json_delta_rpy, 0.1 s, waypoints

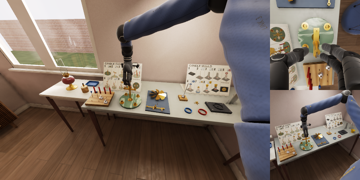R 794 -44 1005, -1 -1 -100, -93 37 0, 31, tips 0 -28 176, 15 27 178, -15 25 177. Base. Head -7 34. Camera 144 -14 1374, 82 -10 -57, -12 -99 0

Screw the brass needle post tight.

{"arm": {"position": {"x": -1.7, "y": 2.2, "z": 0.0}, "rotation": {"roll": 0.1, "pitch": 0.0, "yaw": 24.7}, "thumb": {"thumb_x": 0.0, "thumb_y": 0.2, "thumb_z": 0.1}, "index": {"index_x": 0.0, "index_y": -0.7, "index_z": 0.0}, "middle": {"middle_x": 0.0, "middle_y": 1.1, "middle_z": 0.4}}, "base": {"forward": 0.0, "left": -0.1, "turn_left": 0.0}}
